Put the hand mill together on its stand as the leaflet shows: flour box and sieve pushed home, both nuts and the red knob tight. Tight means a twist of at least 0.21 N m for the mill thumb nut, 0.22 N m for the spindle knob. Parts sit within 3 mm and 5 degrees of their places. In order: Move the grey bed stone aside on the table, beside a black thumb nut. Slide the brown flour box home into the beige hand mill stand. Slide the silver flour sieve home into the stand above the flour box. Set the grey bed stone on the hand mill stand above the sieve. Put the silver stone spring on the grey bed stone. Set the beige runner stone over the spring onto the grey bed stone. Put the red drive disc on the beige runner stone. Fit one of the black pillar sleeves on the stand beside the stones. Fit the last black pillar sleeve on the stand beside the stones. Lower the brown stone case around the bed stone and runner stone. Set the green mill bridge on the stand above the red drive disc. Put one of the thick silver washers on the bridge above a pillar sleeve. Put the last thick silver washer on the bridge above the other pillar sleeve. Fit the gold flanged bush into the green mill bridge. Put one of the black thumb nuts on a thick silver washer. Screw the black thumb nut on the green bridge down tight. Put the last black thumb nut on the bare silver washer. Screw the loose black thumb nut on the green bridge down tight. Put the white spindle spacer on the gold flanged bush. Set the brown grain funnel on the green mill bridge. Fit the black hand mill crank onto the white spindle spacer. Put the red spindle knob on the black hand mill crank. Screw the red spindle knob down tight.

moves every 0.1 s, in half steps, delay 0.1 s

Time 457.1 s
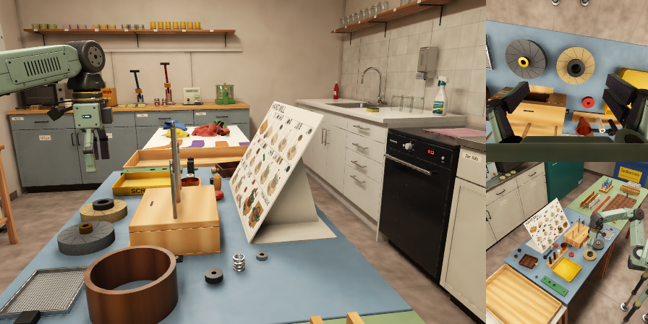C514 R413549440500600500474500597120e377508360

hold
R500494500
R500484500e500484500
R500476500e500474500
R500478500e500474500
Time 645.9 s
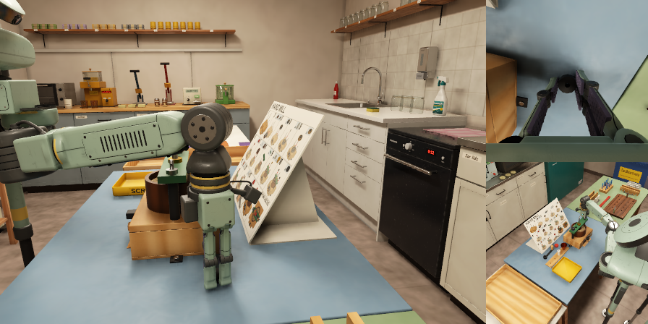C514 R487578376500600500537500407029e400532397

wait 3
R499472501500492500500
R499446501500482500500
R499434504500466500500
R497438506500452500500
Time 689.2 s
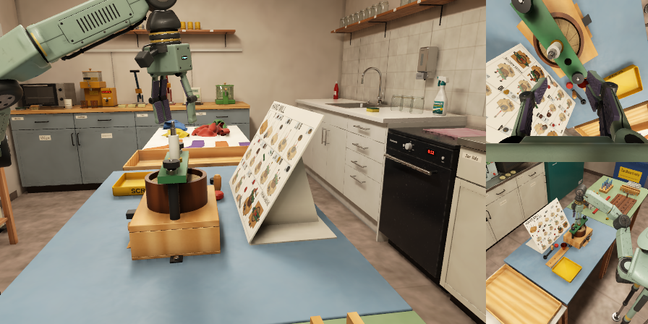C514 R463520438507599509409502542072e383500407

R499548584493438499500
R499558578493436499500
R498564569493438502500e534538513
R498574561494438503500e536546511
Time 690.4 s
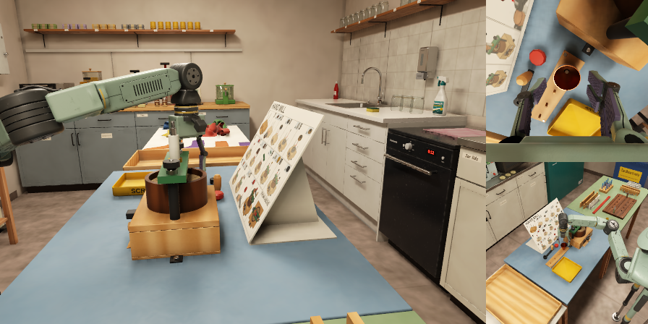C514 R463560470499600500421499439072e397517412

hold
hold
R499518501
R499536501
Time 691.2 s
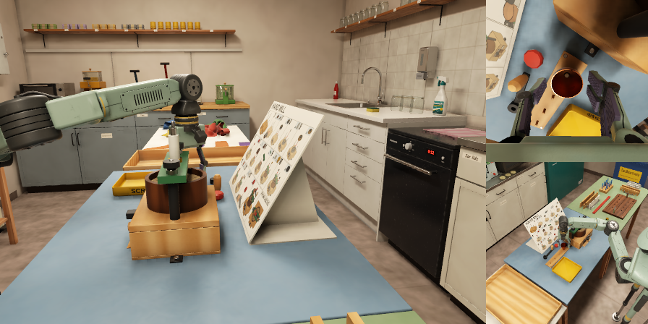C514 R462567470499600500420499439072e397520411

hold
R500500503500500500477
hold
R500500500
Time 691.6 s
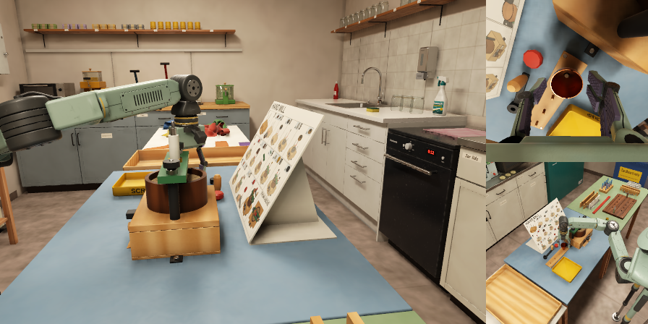C514 R462567470500600500420500439069e397520410

hold
hold
hold
hold
R500500500500500500495
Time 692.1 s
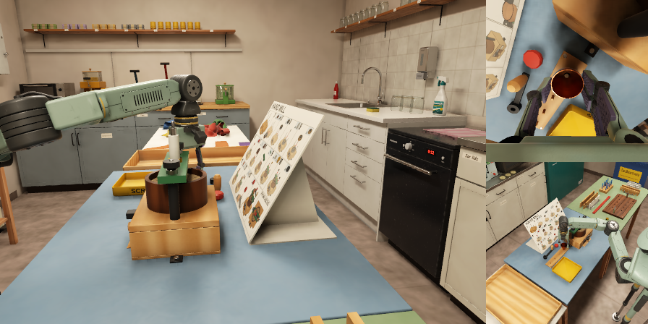C514 R462567470500600500420500439052e397520410

hold
hold
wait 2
R500474500
R504450498500502500500
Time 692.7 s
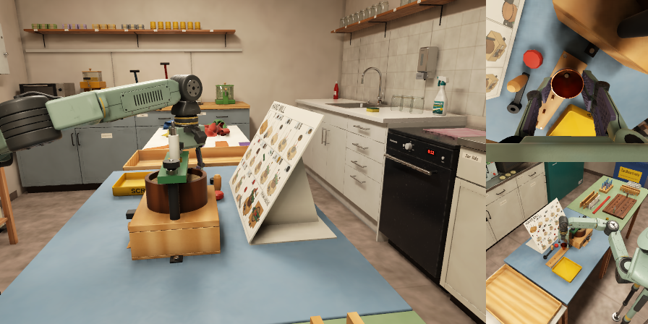C514 R462566470499600500420499439052e397520410

R522440491499510499500
R542440482496520499500
R557434468494534497500
R562432460491546495500
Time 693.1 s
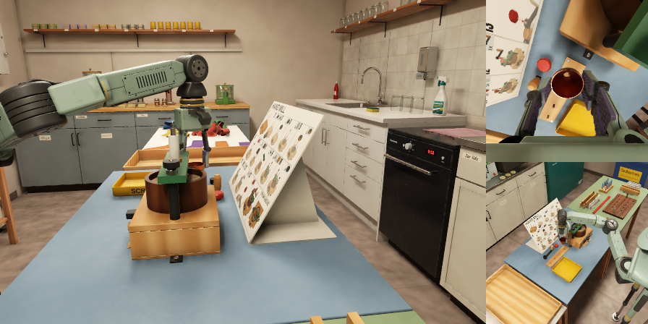C514 R469553467500600498414499448052e398514415

R556432451488552495500
R546430445487556496500
R525434441487554496500
R505438439487550496500
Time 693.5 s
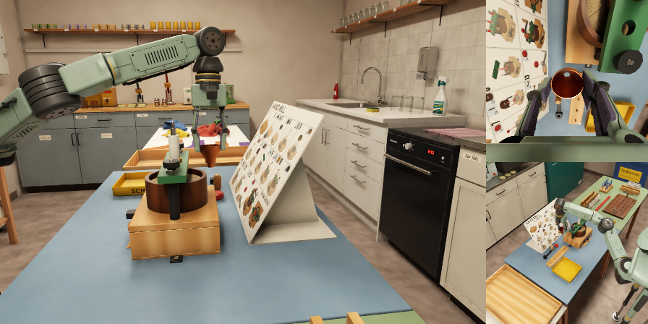C514 R479538457500600491401498485052e401506426

R485444440489548498500
R465450440489546500500
R447462442490544502500
R436474449492540503500
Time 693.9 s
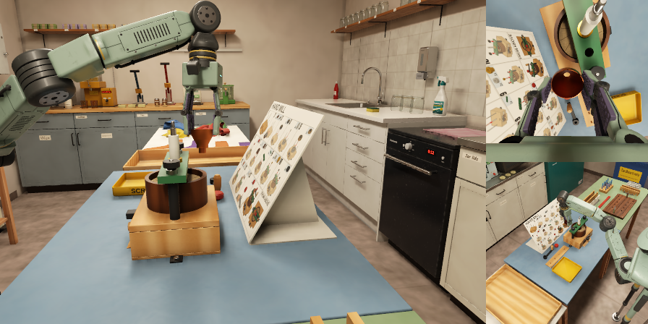C514 R475527444496599483402500520052e398499428

R439492460494530503500e453476456
R454510476497516503500
R476512488
R493506496501502501500
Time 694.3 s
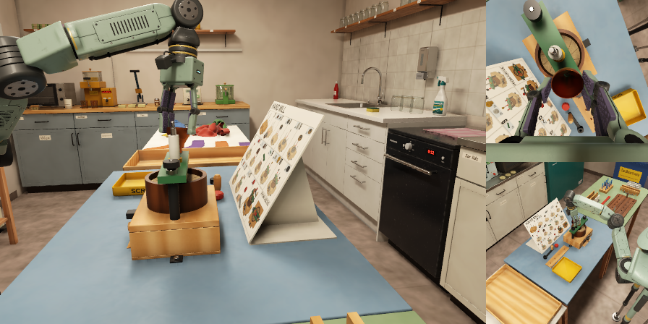C514 R463526436492598481408500538052e388494419

hold
hold
hold
R500504500
R501506499
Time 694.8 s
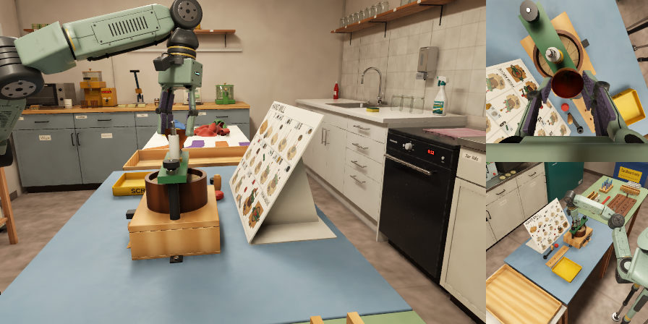C514 R463526436491598481408499539052e388494417

R501508499501500501500
R501506501
R501504501
R500502500
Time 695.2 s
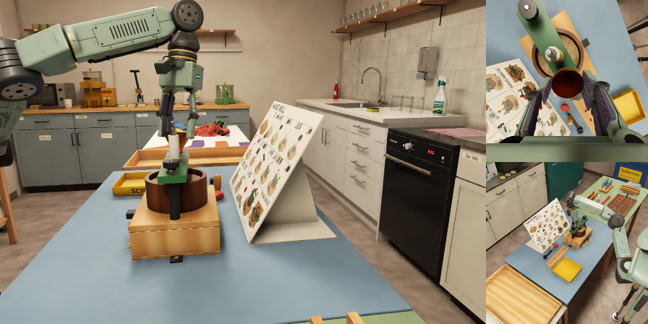C514 R463528436491598482408498539052e388495417

R500502500
R500502503
R500502503
R500502500504500498500
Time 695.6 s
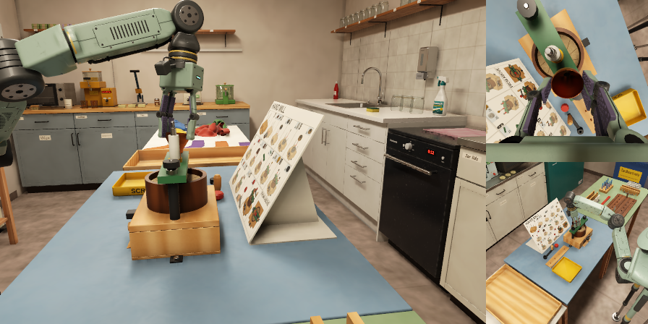C514 R463528436491598482408499539052e388495417

R498502496510500495500
R496502493514500494500
R495502490517500494500
R497504492517500494500
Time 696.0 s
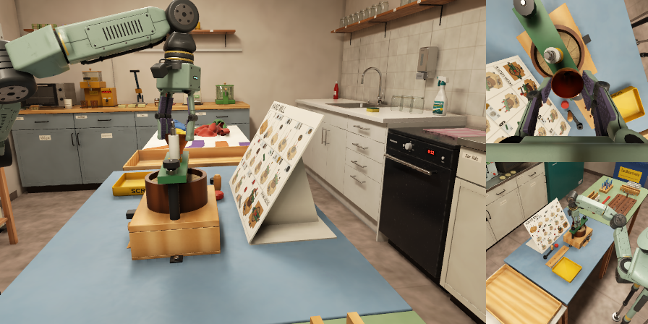C514 R463529435494599489408499539052e386496414

R497506492515500495500
R496506493513500495500
R498504496510500495500
R499506499
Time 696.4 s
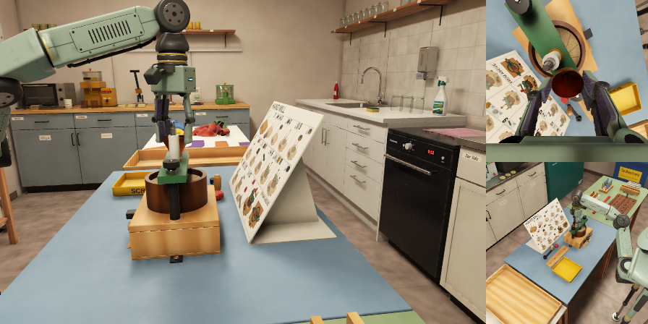C514 R462530434499600500408499539052e382498408

R500506500
hold
hold
R500502500500500500514
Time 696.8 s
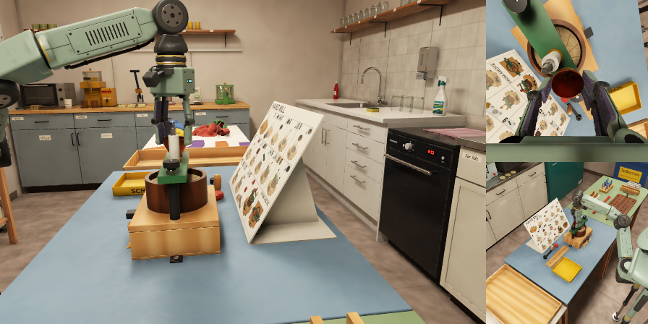C514 R462531434499600501408499539052e382499407

hold
hold
hold
hold
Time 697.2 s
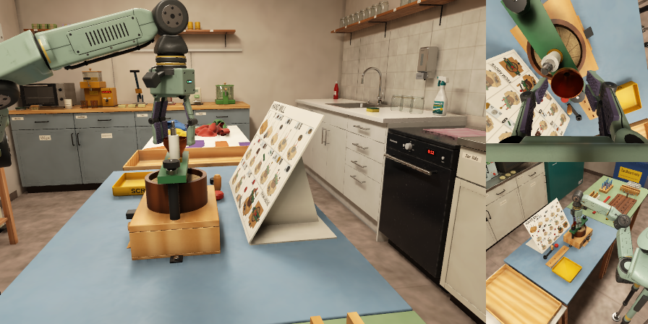C514 R462531434499600501408499539066e382499406

hold
R502470504
R503444514500500500468
R507452539500496500500
R515486563500490500500
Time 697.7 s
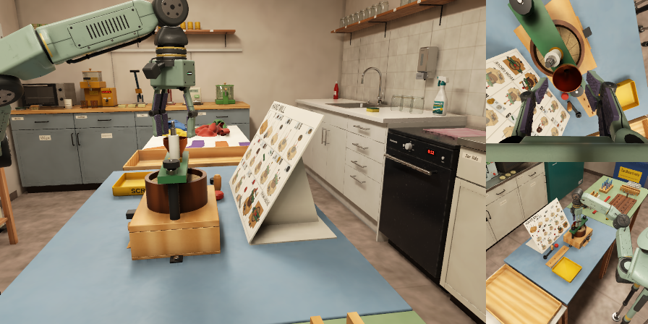C514 R462525435499600501408498539065e383497409

R523520590500482500500
R526546607499478499500
R525564614499474499500
R525570608500472500500
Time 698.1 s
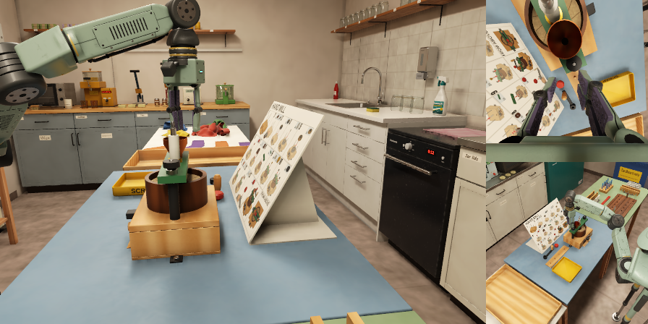C514 R467527453499600501404499528034e390497417

R525576605501470499500
R525580602500472497500
R525584600500472497500
R523586595500472500500
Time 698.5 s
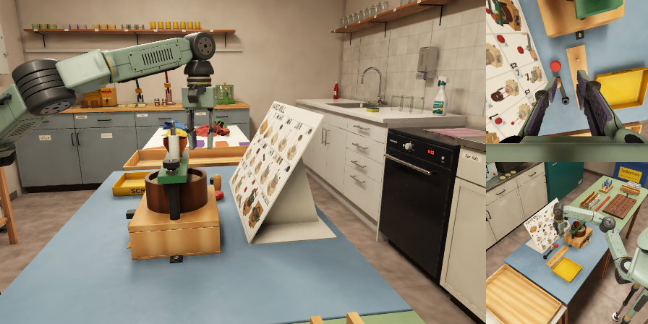C514 R472544476499600500400499507034e400504426

R522592591500474500500
R520592584501478499500
R514580562501484499500
R510564539501492499500
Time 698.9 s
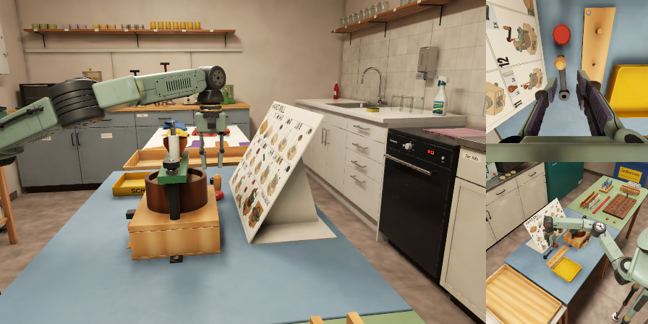C514 R477563496499600500401499487034e409514438

R506536517
hold
hold
hold
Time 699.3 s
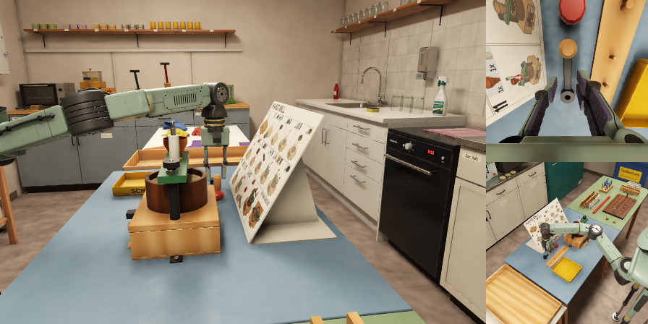C514 R478572501500600500401500484034e412518441

hold
hold
R499520499
R497538500
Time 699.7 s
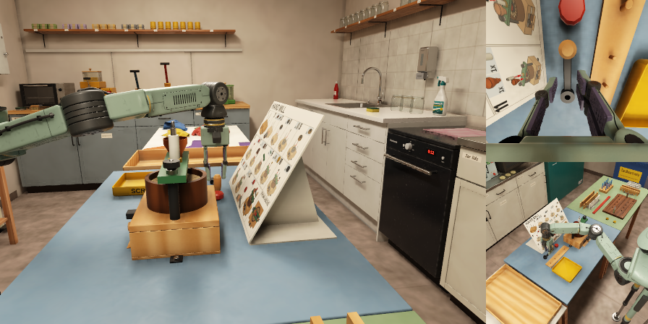C514 R478572501500600500401500484034e412518440

R500538500
R501522501e504518498
R500510500
R500504500500498500500
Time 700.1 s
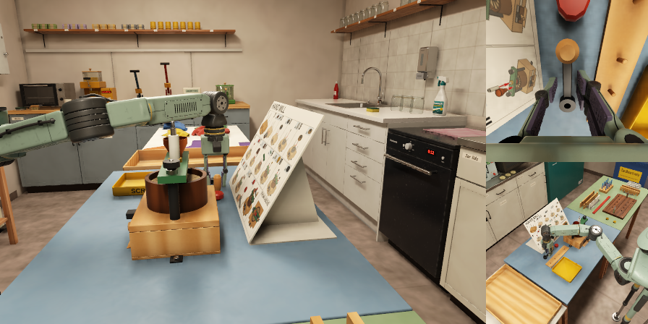C514 R478579501500600500401500484034e412522439

R500500500
hold
R500500500500500500466
hold
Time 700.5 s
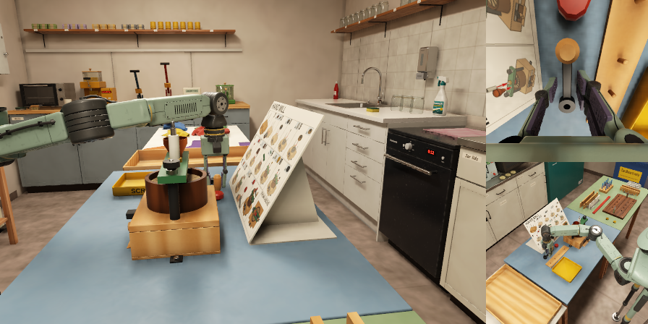C514 R478579501500600500401500483034e412522439

hold
hold
hold
hold
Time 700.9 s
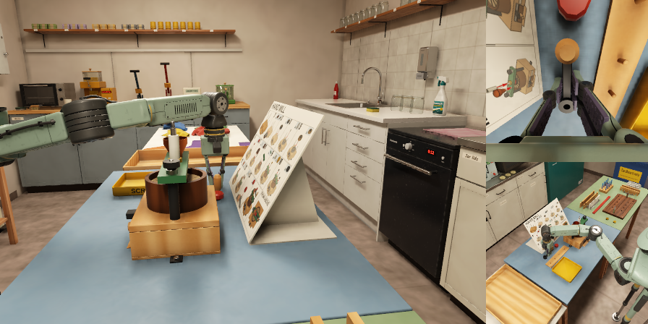C514 R478579501500600500401500483016e412522439

hold
hold
hold
hold
R503468491
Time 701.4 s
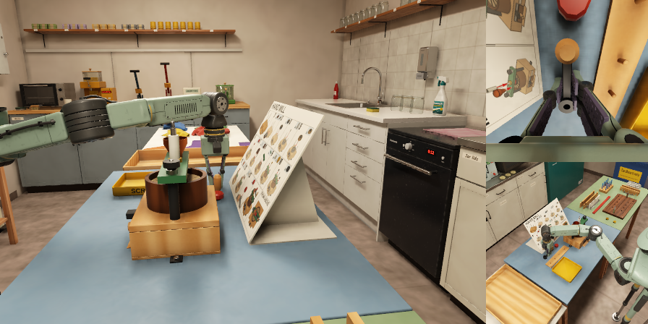C514 R478579501500600500401500483015e412522439

R506438476
R515422449
R524424424
R528426408500502500500
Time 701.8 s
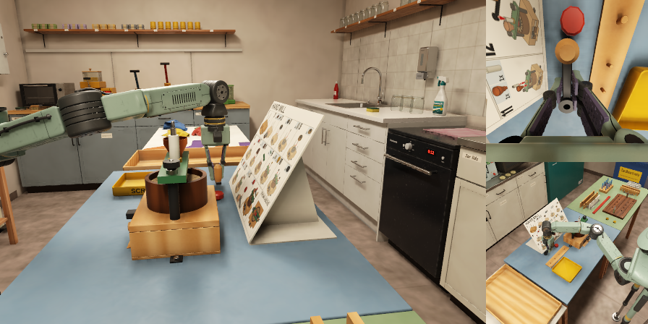C514 R480566493500600500401500483015e410516437

R528428400
R526428396
R523430396499502501500
R516430395
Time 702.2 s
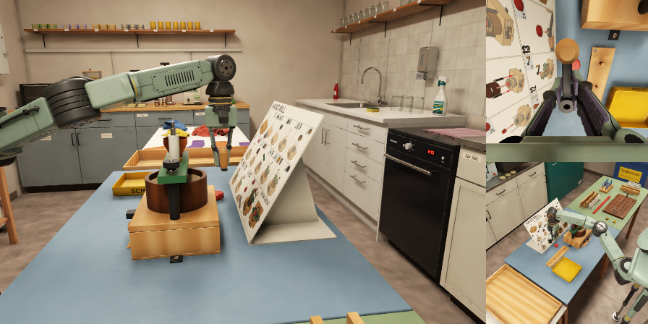C514 R485553474500600501401500484015e407512434

R509430396499502499500
R502430398
R495428394
R484430400497502500500
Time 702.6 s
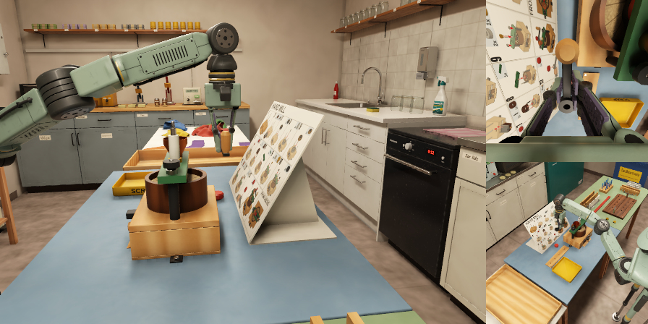C514 R488537452500600501401500485015e404506433

R472430401
R460434405499502501500
R448438406
R435446412500502500500e443462438
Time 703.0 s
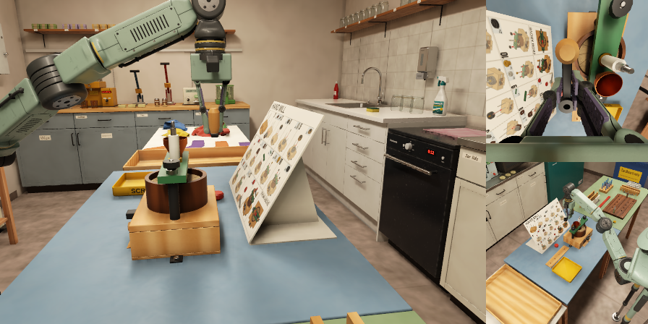C514 R482522430500600500401500486015e401500432

R426458421e426460423
R436482443
R452502464
R475508485
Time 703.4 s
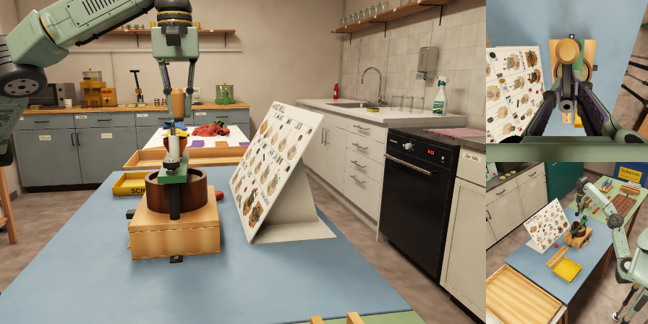C514 R468514413500600500401500487015e387493418

hold
hold
hold
R503506500499496501500
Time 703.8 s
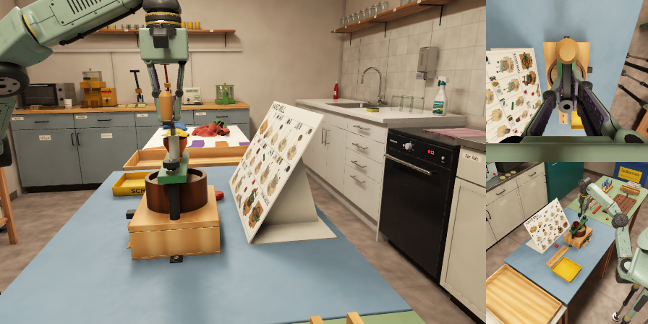C514 R465515412500600500401500487015e383493414

R504510501499494501500
R503518503
R501522501
R500524500
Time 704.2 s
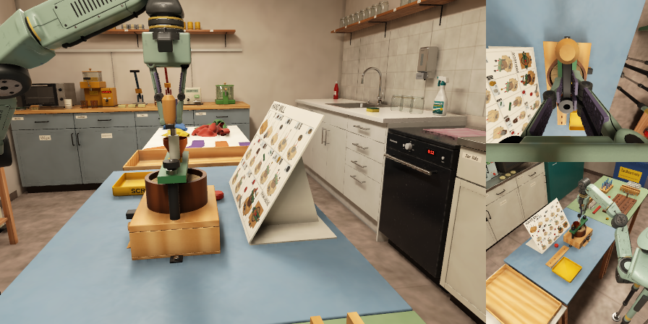C514 R465517412499600500401499484015e384493413

R500524500
R500522500
R500524500
R500520500
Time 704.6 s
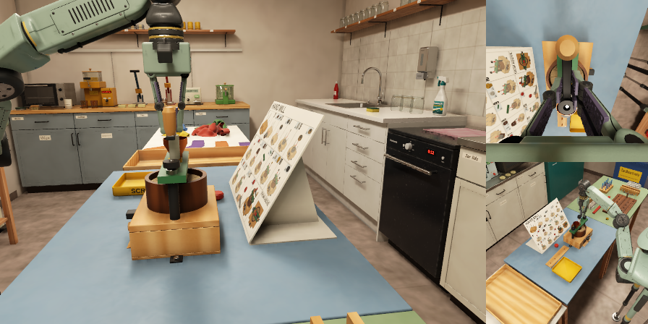C514 R465521412500600500401500485016e382495411

hold
hold
R500500500500500500500
hold
hold
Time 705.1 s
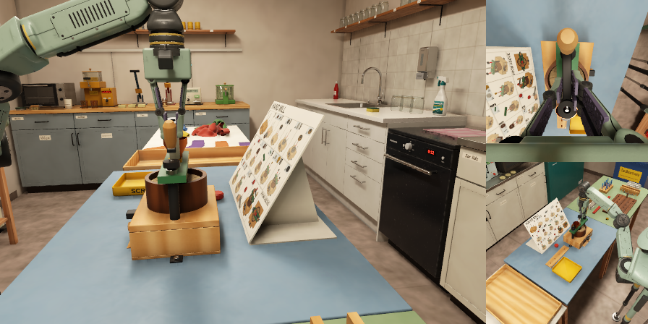C514 R465523412499600500401499485015e382496410

hold
R500500500500500500512
hold
hold
hold
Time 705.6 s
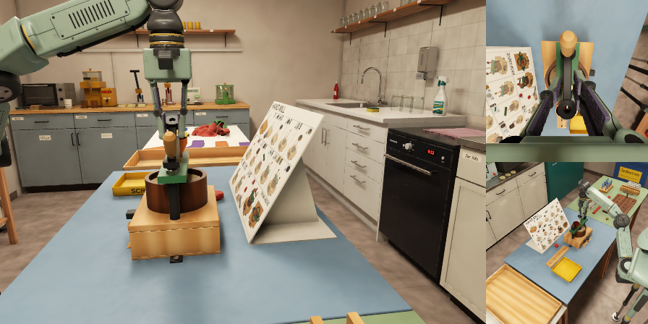C514 R465523412499600500401499485026e382496410

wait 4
R500500500497500500500
R499500499
hold
hold
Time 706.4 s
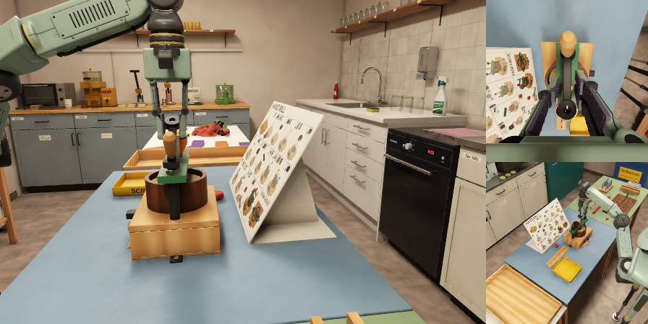C514 R465523412499600499401499485027e382495410

hold
R500504500507500501500
R499506501514500502500
R499510501520502502500
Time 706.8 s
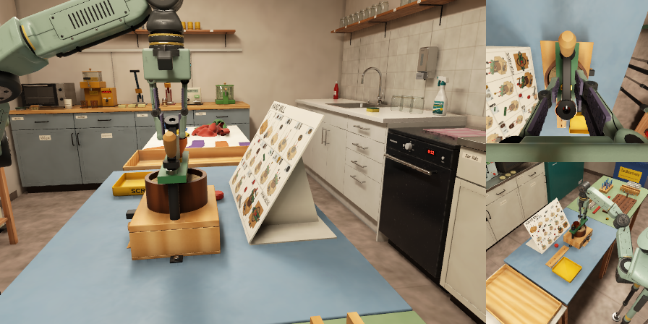C514 R465523412499600502401499485027e382496409

R500510500520502502500
R500510500520500502500
R499508501520500502500
R499508501516502504500
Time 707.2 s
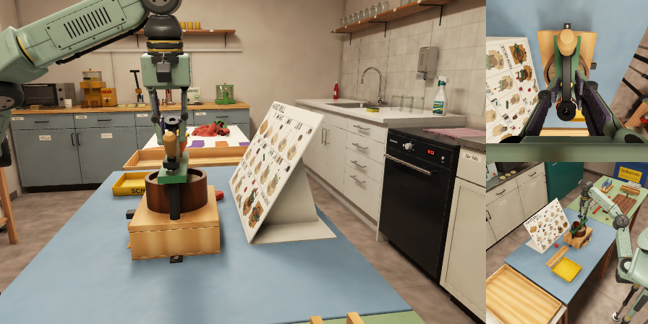C514 R465525412497598517401500485027e383500408

R500506500511502502500
hold
hold
hold
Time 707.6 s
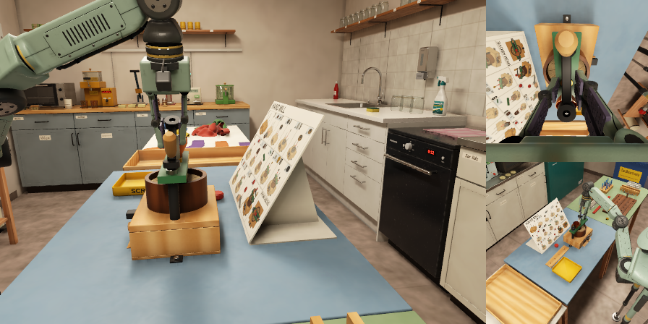C514 R465526412496597524401499486027e384502407

R500500500500500500473
hold
hold
hold
hold
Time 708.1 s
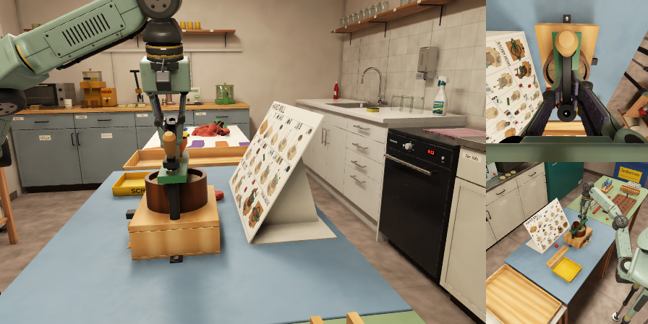C514 R465526412496597524401499486015e384502407

hold
hold
hold
hold
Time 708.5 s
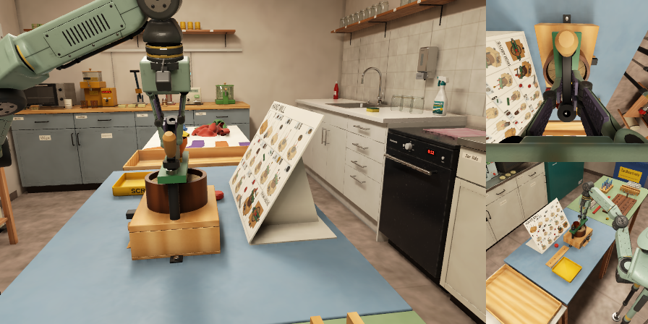C514 R465526412496597524401499486015e384502407

hold
R500498500496500499500
R500496500490500499500
R500492497483500498500
R503490497479498497500
